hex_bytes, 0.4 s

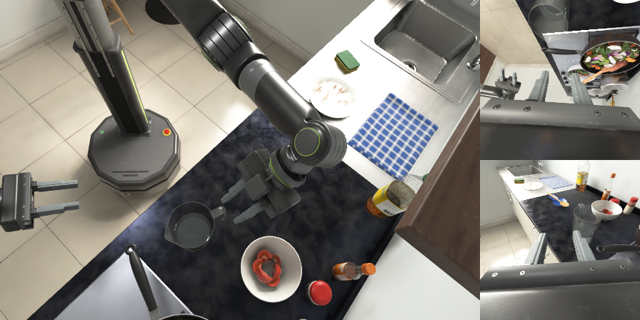R -309 640 189, 92 30 27, 31 -10 -94, 43. L 45 531 141, -55 78 -28, 53 7 -84, 36. Camera 1779, 10 91 41, 99 -10 0

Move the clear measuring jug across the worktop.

8268298866E99699659C67FB8027FA800800800AC9
